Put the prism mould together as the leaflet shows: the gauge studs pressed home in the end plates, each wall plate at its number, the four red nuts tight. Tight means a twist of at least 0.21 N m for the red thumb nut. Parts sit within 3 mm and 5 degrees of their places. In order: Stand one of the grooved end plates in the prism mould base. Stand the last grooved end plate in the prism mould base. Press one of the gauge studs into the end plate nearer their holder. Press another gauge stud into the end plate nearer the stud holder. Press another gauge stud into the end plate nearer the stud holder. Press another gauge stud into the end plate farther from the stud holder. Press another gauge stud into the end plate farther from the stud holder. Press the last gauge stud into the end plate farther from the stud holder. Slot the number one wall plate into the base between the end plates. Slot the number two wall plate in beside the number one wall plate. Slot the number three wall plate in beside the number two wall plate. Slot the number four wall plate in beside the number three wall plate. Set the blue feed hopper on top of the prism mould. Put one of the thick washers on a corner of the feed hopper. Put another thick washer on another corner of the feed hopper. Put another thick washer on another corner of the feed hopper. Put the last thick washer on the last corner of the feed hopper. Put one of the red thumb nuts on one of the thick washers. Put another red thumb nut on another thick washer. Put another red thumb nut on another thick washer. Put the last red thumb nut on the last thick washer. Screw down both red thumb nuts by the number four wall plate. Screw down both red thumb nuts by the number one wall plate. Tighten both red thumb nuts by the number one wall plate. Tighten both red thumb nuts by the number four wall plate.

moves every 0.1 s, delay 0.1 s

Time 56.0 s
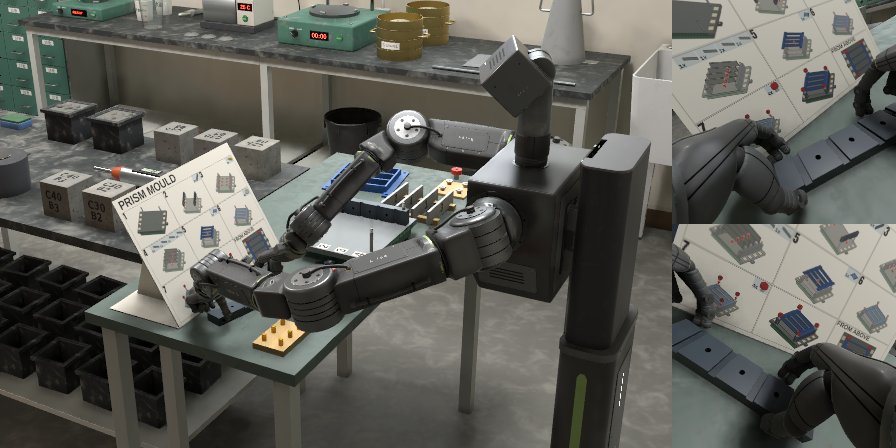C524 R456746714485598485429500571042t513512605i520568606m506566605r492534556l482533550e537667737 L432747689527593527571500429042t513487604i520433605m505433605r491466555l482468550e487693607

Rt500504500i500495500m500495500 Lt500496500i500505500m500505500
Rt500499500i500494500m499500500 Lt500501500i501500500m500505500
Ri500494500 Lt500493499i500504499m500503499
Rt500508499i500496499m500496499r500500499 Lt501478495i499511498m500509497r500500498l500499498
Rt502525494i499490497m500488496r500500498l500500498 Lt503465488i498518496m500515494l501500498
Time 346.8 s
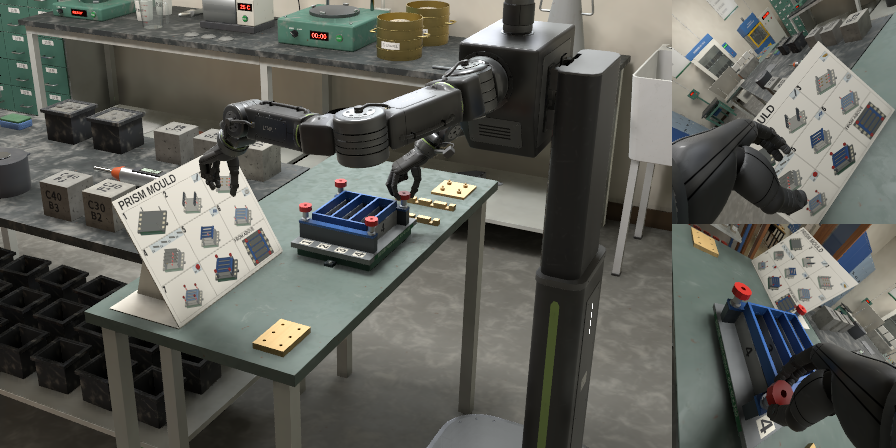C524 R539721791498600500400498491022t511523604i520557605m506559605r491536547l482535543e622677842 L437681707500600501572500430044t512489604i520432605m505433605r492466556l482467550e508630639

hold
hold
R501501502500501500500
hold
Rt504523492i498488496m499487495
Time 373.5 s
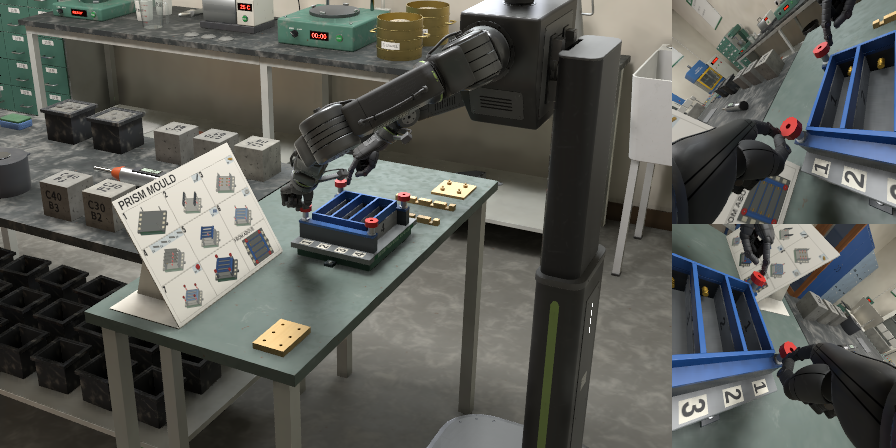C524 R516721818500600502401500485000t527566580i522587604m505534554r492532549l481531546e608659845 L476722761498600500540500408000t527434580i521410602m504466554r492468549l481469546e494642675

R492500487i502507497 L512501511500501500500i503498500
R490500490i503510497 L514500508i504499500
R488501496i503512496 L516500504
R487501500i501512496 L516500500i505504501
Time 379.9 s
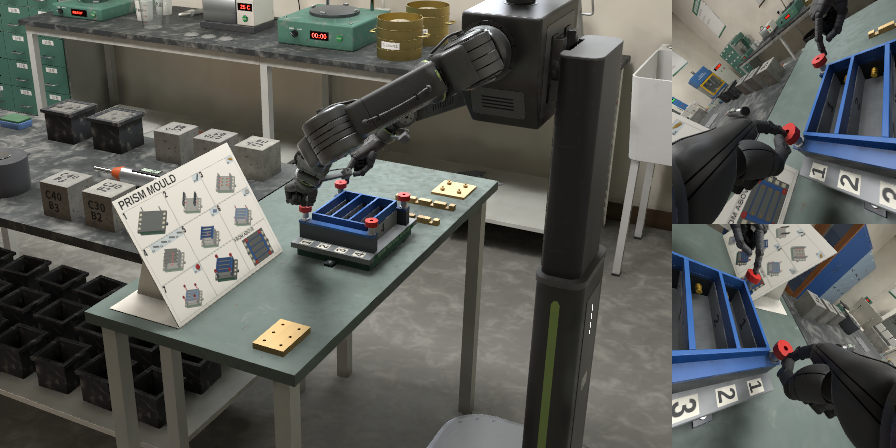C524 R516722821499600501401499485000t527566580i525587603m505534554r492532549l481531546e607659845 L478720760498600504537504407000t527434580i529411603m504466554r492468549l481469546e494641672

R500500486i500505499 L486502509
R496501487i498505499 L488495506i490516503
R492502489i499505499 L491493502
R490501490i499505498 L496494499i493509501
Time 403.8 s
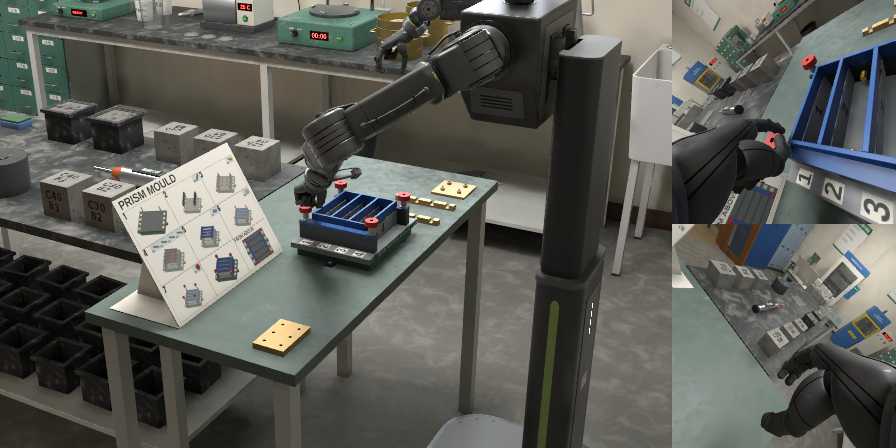C524 R536666884499600500403499524042t513512605i520567605m505567605r492534555l482533550e631621859 L484722762498600500539500408000t527435580i529403600m505466554r492469550l482468546e495643673

L492499487i498508503
L489499489i496506503
L486500493i494506503e495492502
Re498498501 L484501496i493503502
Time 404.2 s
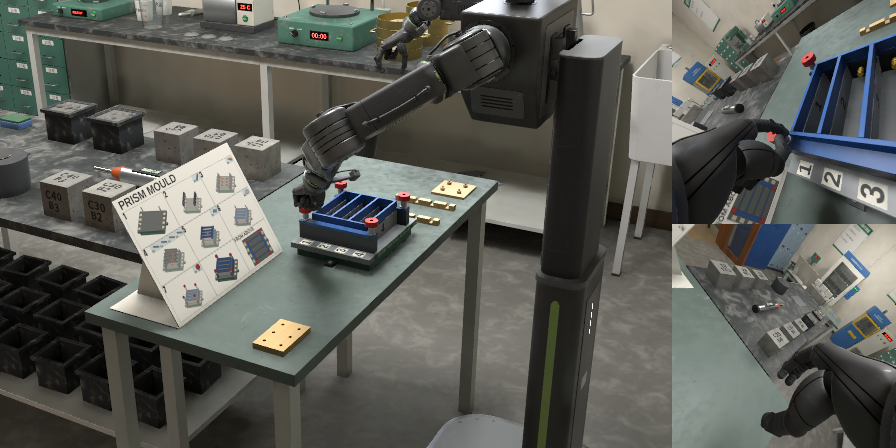C524 R536666884499600500403499524042t513512605i520567605m505567605r492534555l482533550e631621859 L482722758499600500538500408000t527435580i531412603m505466554r492469550l482468546e495642671

L484501502i493500501
L487501506i495497500
L492500510i496496499
L497501511i497494498
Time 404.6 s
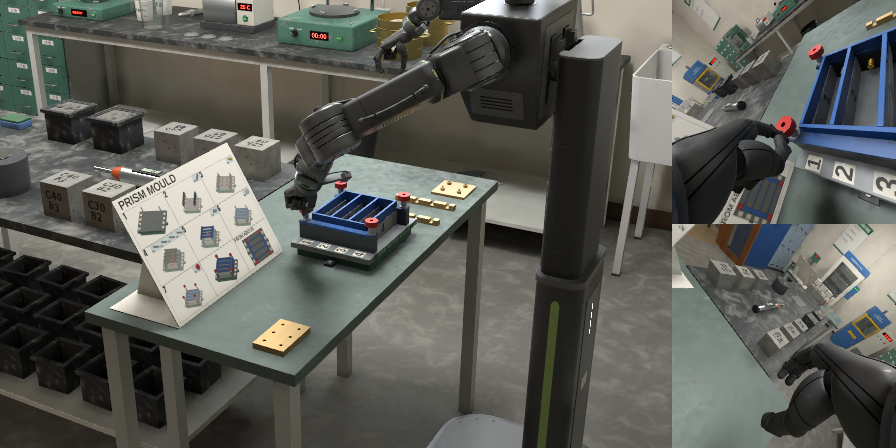C524 R536666884500600500403500524042t513512605i520567605m505567605r492534555l482533550e631621860 L477722759499600500539500408000t527435580i524418605m505466554r492469550l482468546e494640673

L502500512i499492498
L506500512i500492498
L510500511i502491497
L514500510i504491497
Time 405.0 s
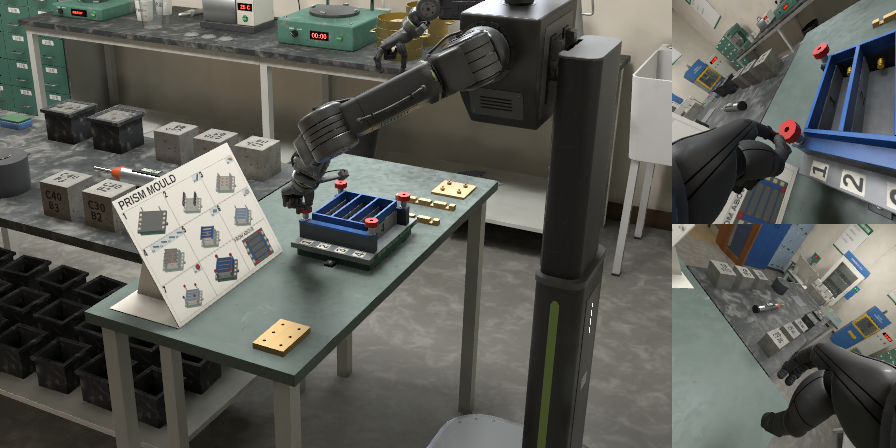C524 R536666884500600500403500524042t513512605i520567605m505567605r492534555l482533550e631620860 L477723762499600499540500408000t527435580i517416605m505466554r492469550l482468546e493642677

L517500507i506488496
L519499504i508491497
L519498499i511490497
L519497497i514490496
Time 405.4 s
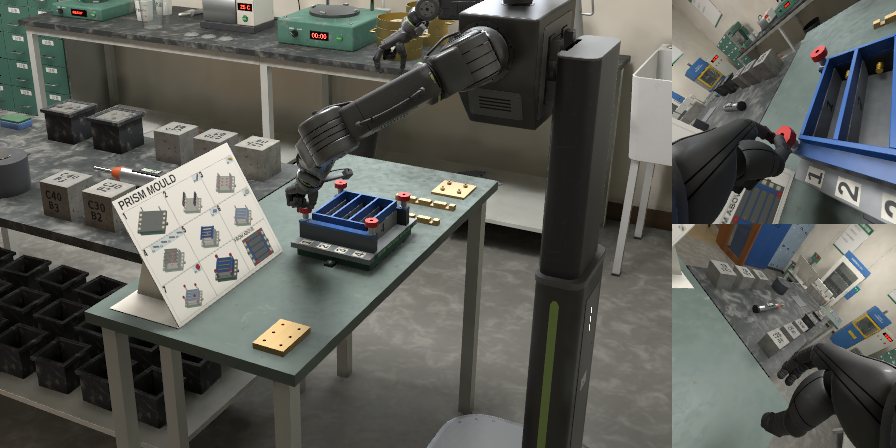C524 R535666884500600500403500524042t513512605i520567605m505567605r492534555l482533550e631620859 L479723763498600499541500409000t527435580i512411602m505466554r492469550l482468546e494643676

L518496494i517491496
L516495493i519495498
L513495492i521497499
L509494491501505501500i523499500
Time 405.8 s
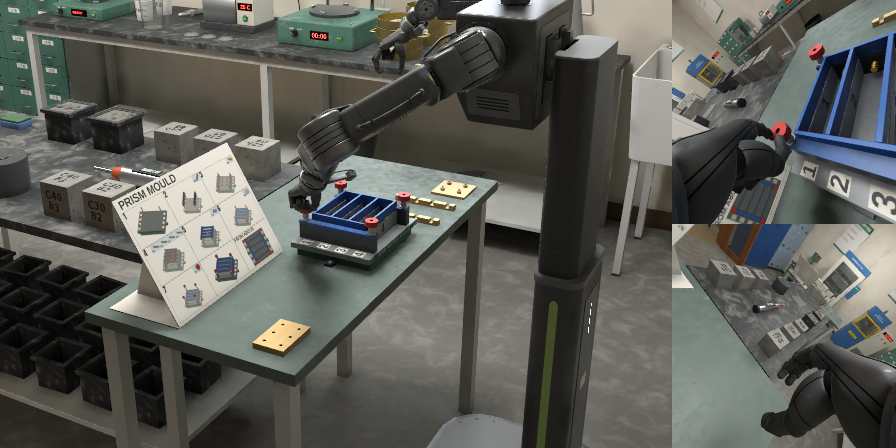C524 R535666884500600500403500524042t513512605i520567605m505567605r492534555l482533550e632620859 L481723760499600498543499410000t527435580i511399597m505466554r492469550l482468546e495643673

L505495491i524505502
L500496493i525507503
L495498494i523513506
L492499495i522515506
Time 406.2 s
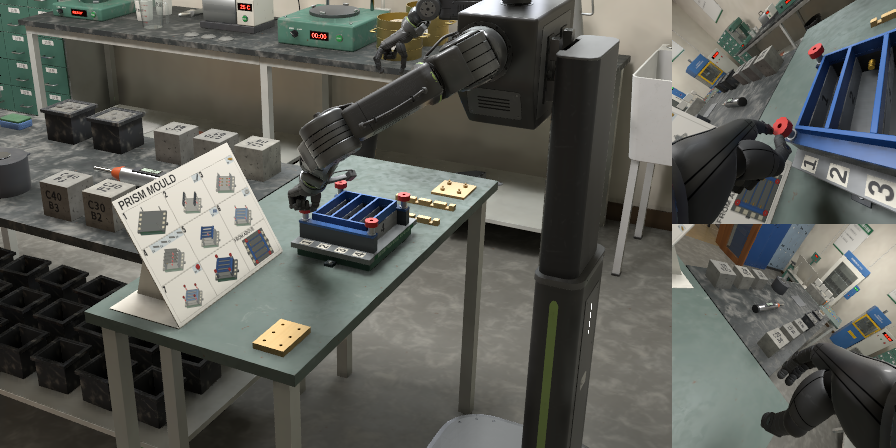C524 R536666884500600500403500524042t513512605i520567605m505567605r492534555l482533550e632620859 L479723758499600498542499409000t527435580i518393594m505466554r492469550l482468546e495642671

L490498498i519514505
L489496502i516515505
L492489503i511515505
L496482502i508515504
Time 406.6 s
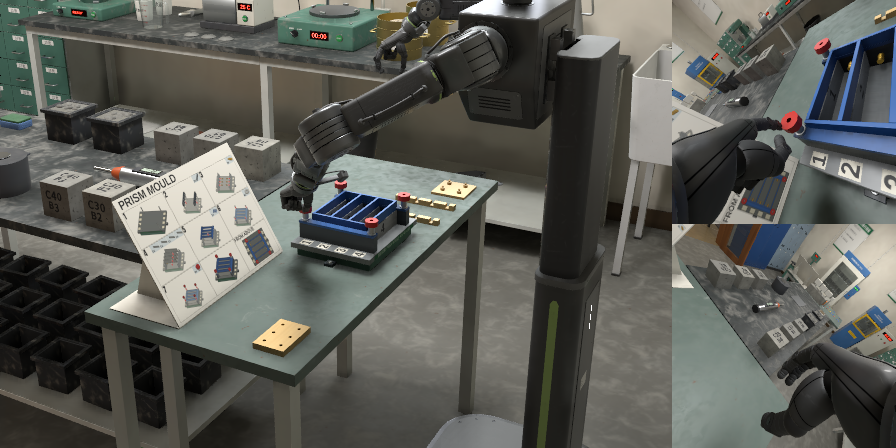C524 R536666884500600500403500524042t513512605i520567605m505567605r492534555l482533550e632620859 L475722758499600499541499409000t527435580i533401598m505466554r492469550l482468546e494640673

L501484500i503514504
Li501511503
Li491498501
Li489493500
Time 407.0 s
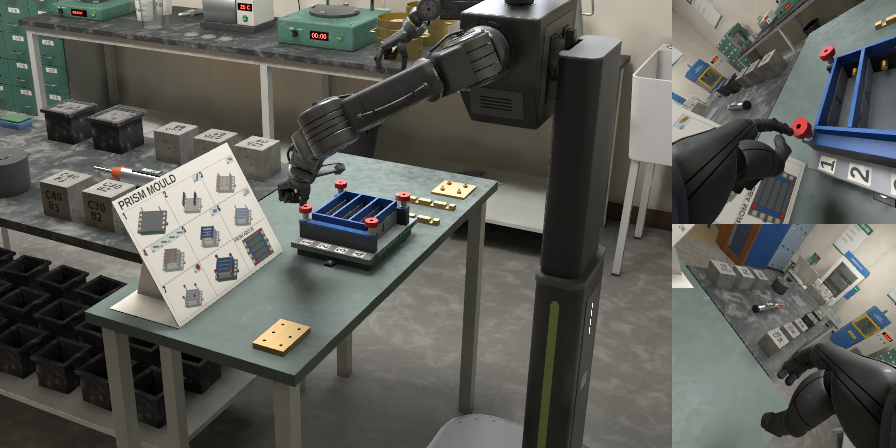C524 R536666884499600500403499524042t513512605i520567605m505567605r492534555l482533550e631620859 L474718758498600499539500408000t527435580i536417603m505466554r492469550l482468546e493637672

Li491492499
L500499499
Lt500501501
Lt499513512i498500500m500502510
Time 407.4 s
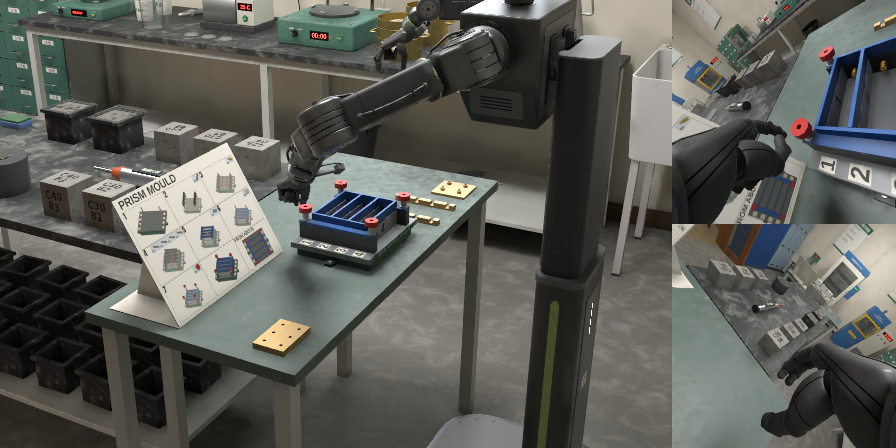C524 R536666884500600500403500524042t513512605i520567605m505567605r492534555l482533550e631620860 L474718758498600499539500408000t527435580i526408602m505466554r492469550l482468546e493637672

Lt495539526i496501502m500493533r500500501l500500501
Lt490562524i495502502m500465548r500498504l500500502
Lt488558512i496503502m502445539r500499504l500500503
Lt490541499m501452518l501500502
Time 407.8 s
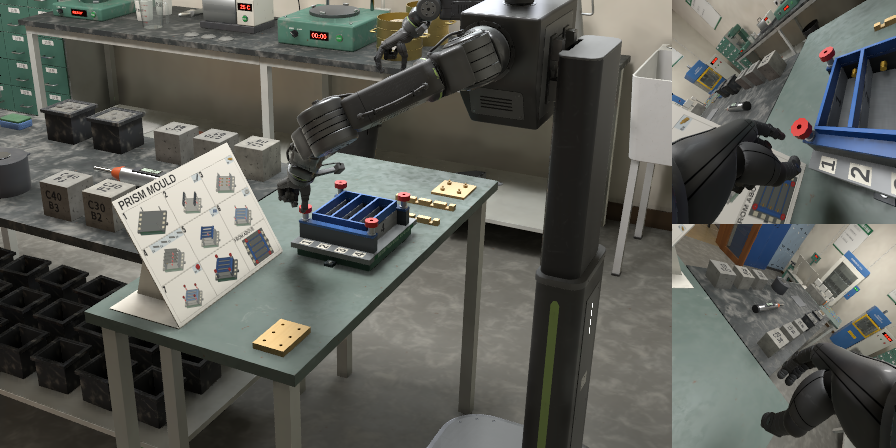C524 R536666884499600500403500524042t513512605i520567605m505567605r492534555l482533550e631620860 L474718758498600499539500408039t521481607i521409604m505449597r492468552l482468547e493637672

Lt494520496m500474502r500499503l500499502
Lt497509497m500491499
Lr500499501l500499501
R499501496500499500500 L501498500500499500500t499493501i500505501m500505500
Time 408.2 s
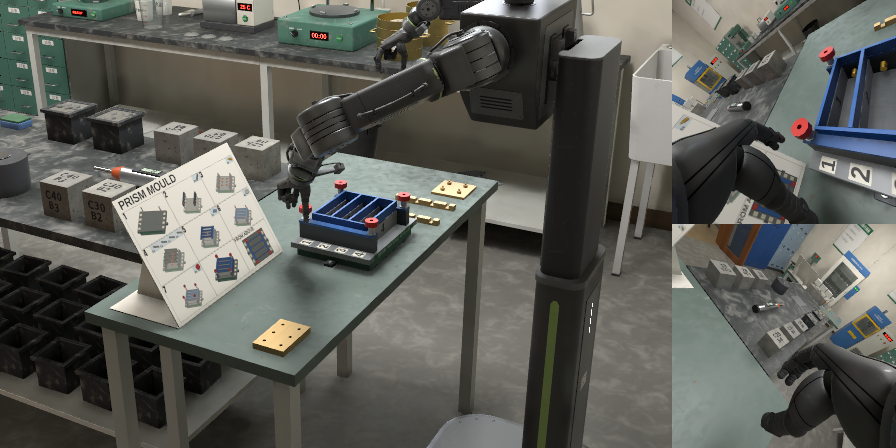C524 R536666884499600500403500524042t513512605i520567605m505567605r492534555l482533550e631620860 L474718758498600499539500408081t513509604i520411604m506412606r492467555l482468550e493637672

R497504492500496500500 L501497502500496500500t500487501i500511501m500511500
R493509484500491500500 L502494506500492500500t500485501i500513501m500511500
R489515475500486500500 L503491510500487500500t500488500i500511500m500511500e500505507
R485521468501481500500 L505490514500483500500t500490500i500510500m500511500
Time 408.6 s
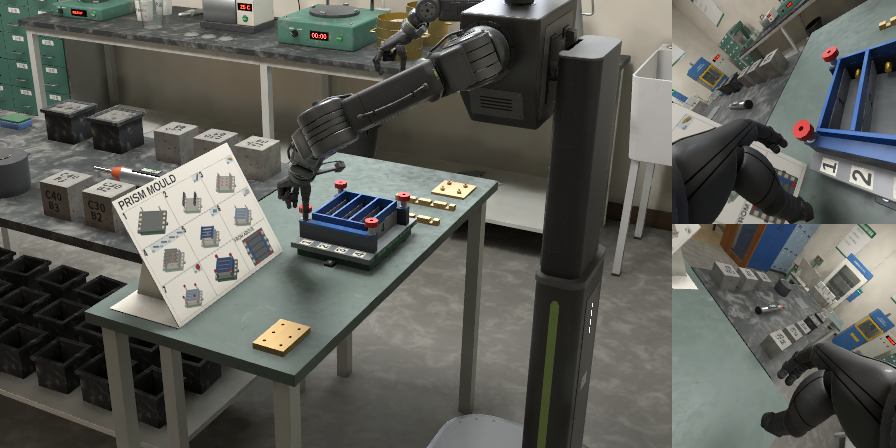C524 R534668881499600500402500518042t513512605i520567605m505567605r492534555l482533550e630622860 L474716760499600499544500410061t513496605i520424606m506422606r492466555l482467550e493638673

R482525463500478500500 L505490518501479500500i500508500m500510500
R480527460500476500500 L506492521501477500500t501488499i500503500m500504499l500500499
R480527459500476500500 L505496522501476500500t500499500m500502500l501500500
R480527458500476500500 L506499522501477500500t500494499i500505499m500505499
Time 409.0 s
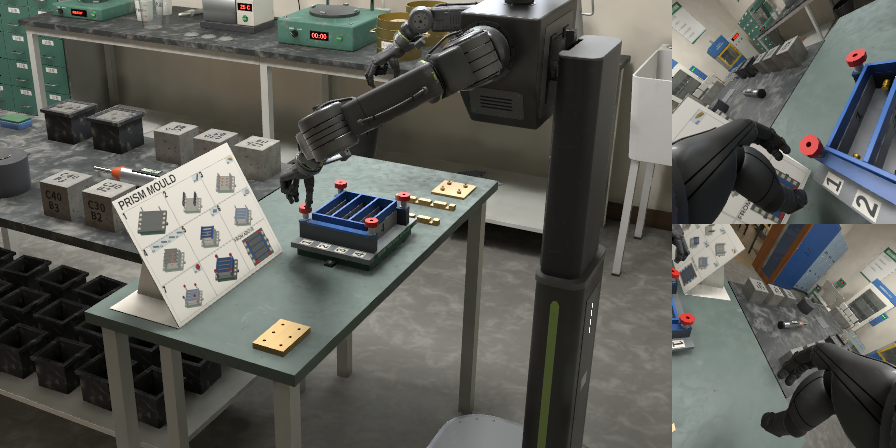C524 R528676870500600500400500494042t513512605i520567605m505567605r492534555l482533550e624627860 L476714766499600499564500423040t513485604i520432606m505432605r492466555l482467550e494643678

R480527458500476500500 L506503521501479500500t499504500i500502499m500502500
R480527458500476500500 L505504517501482500500i500501500
R480528458500475500500 L504504513500486500500
R480527458500475500500 L503503508500490500500t500502500m500499500
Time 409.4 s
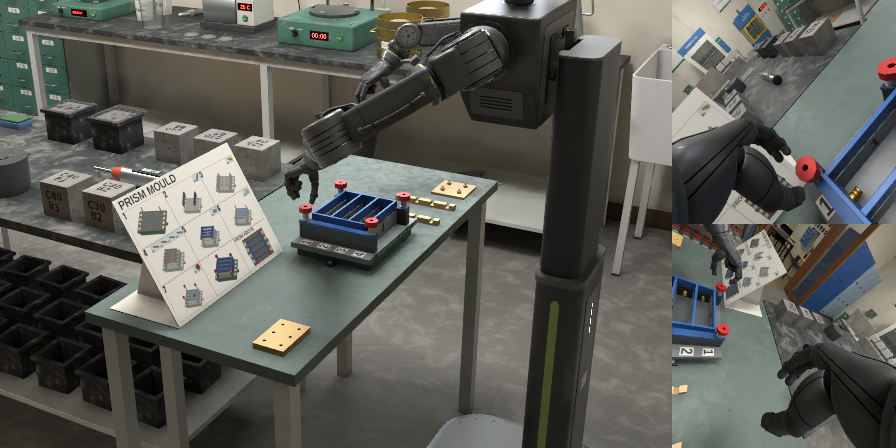C524 R522684858500600500405500470042t513512605i520567605m505567605r492534555l482533550e617632859 L477714772500600500579500438039t512486604i520434605m506434605r492466555l483467550e495648685

R480527458500475500500 L502501504
R479527458500476500500e464518490
R479527458500476501500e463518488
R480527458500476501500
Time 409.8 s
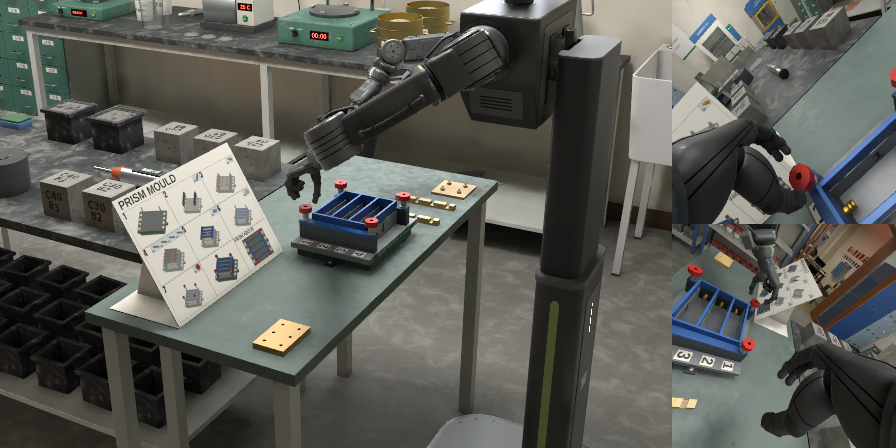C524 R514695843500600500419500441042t513512605i520567605m505567605r492534555l482533550e603641856 L478715775500600500584500446042t512488604i520434606m506433605r492466555l483467550e496650688

R480527458500476500500
R480527458500476500500
R480527458500475500500
R481526459500476500500
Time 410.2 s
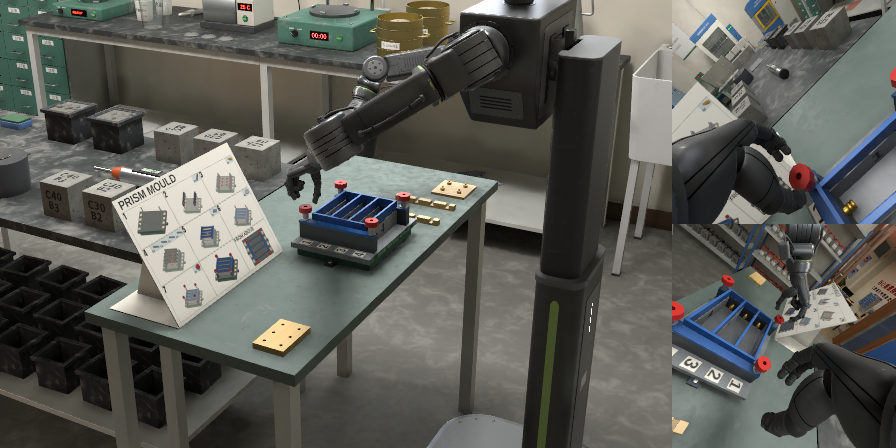C524 R507705829500600500439500421042t513512605i520567605m505567605r492534555l482533550e590647849 L478715775500600500584500446042t512488604i520434606m506433605r492466555l483467550e496650688

R482525461500477500500
R484521466501480501500
R488516474501485501500
R493510482501490501500
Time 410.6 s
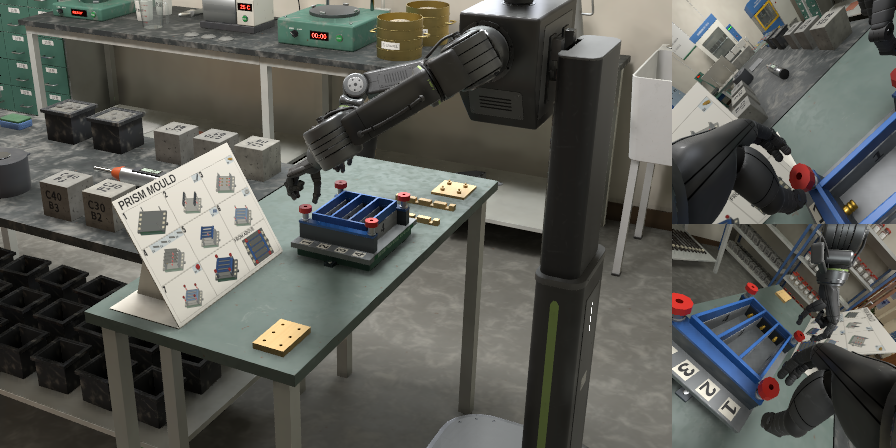C524 R501713817500600500461500408042t513512605i520567605m505567605r492534555l482533550e578652841 L478715774500600500584500446042t512488604i520434606m506433605r492466555l483467550e496650688

R497505491500495500500
hold
hold
hold
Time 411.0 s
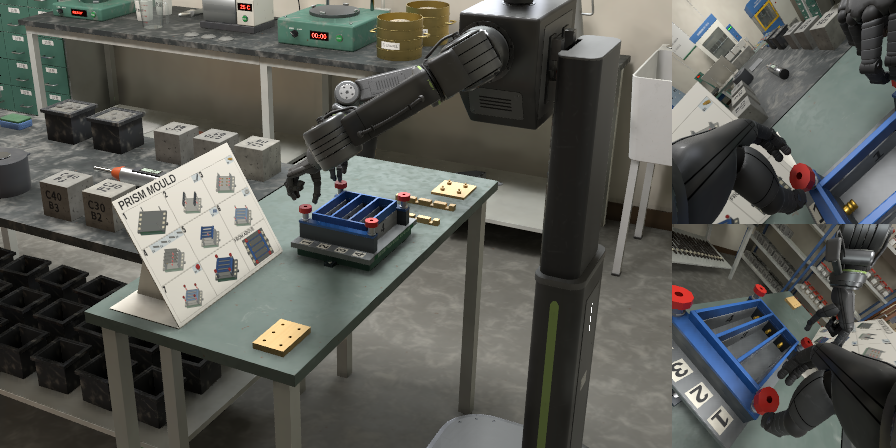C524 R499715814500600500467500406042t513512605i520567605m505567605r492534555l482533550e576652838 L478715774500600500584500445042t512488604i520434606m506433605r492466555l483467550e496650688

hold
R501505500 L500506499
R501511499t500503500i500498500m500498500 L500512499t500497500i500503500m500503500
R501516499t500505500i500495500m500496500 L501517500t500495500i500505500m500505500e503505505
R502517499t500505500m500496500 L501517499t500495500i500505500
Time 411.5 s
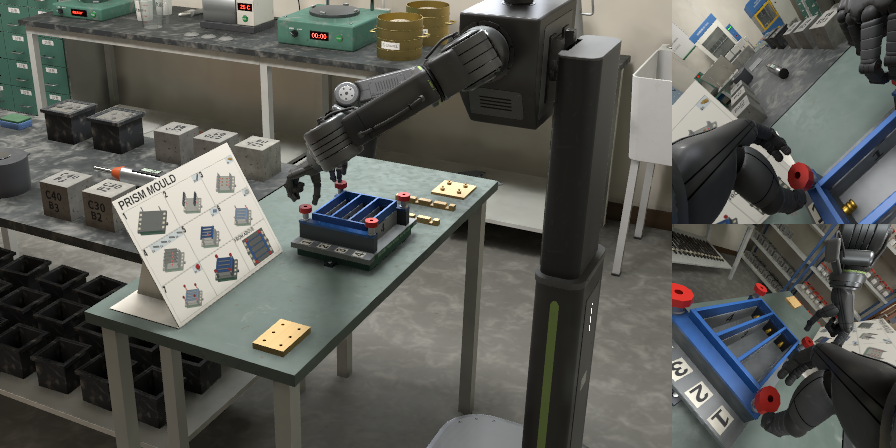C524 R499717814500600500467500406039t513514605i520566605m505566605r492534555l482533550e575653837 L477717774500600500584500445039t512487604i520435606m506435605r492466555l483467550e496651689

R502512500t500505500i500496500m500496500 L501512500t500496500i500506500m500505500
R501506499t500504500i500496500m500496500 Lt500496500i500506500m500505500
Rt500504500i500496500m500496500 Li500506500m500505500
R501500499t500504500i500496500m500496500 L501500499t500496500m500505500
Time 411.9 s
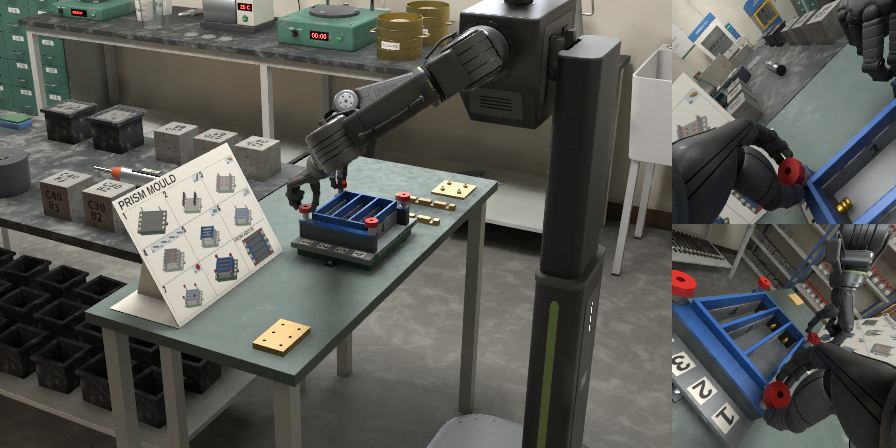C524 R499721814500600500467500406029t513519605i520560605m505560605r492534555l482533550e575655836 L478721775500600500584500446028t512482604i520442606m506441605r492466555l483467550e497652690

Rt499500500i500501500m500496500 Lt501494499i499504499m500503499
R502499500500504501500t500502499i500499500m500500501 L501500499500504500500t502480494i498511496m499509496r500500498l500500498
R501500500501523500500t501516496i499493499m500494498r500500499l500500499 L501500499500524500500t504468487i498518493m499515493
R502500500501544500500t503529490i499486497m499488495r500500497l501500498e531502519 L501500499500545500500t504465484i498520492m499517492r500500497l500500498e487475490
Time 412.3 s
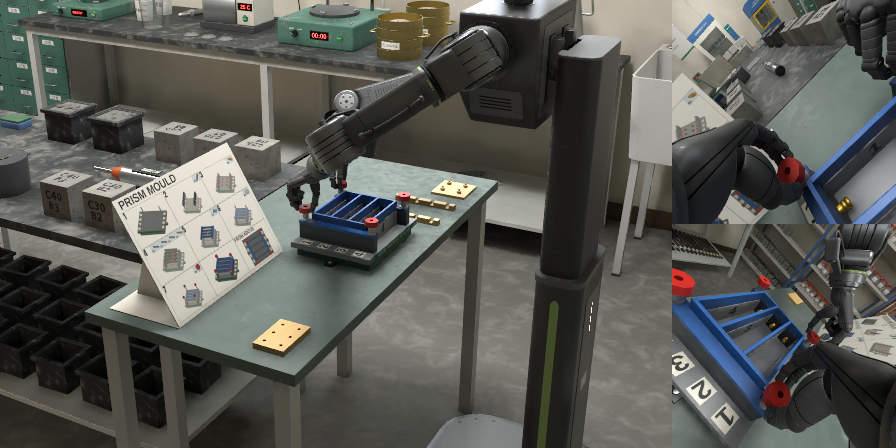C524 R499721814500600500461500408026t513521604i520559605m505559606r492534555l482533550e577655837 L478722775500600499580500439024t513479604i520443605m505443604r492466554l483467548e496651689

R502500500500554500500t503528489i498486496m499486494 L502499499500555500500t503465484i497520493m500517493l500500498
R502499498499554501500t505530488i498484495m500486494l501500498e533505514 L502499499501555500500t501466485r500500498
R501499498499550502500t509532485i497483494m500484493r500500498l500500498e528513503 L502499500501550499500t500467485i497520493r500500498l501500498
R500498499499543502500t511533484i497482493m500483492r500500498 L501499499501542499500i498521492r500500498e482452530
